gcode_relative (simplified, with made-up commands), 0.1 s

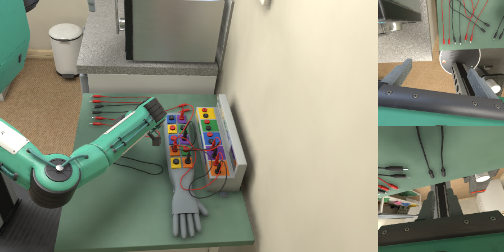R 446 -25 93, -68 -2 -73, 4 -100 -1, 25. L 321 329 411, 0 0 -100, 0 -100 0, 110. Camera 731 -821 931, -2 74 -67, 99 12 10

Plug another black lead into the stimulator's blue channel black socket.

T1 G91 G1 X-2.5 Y-1.1 Z-9.6 A0.0 B2.2 C0.1 S24.6
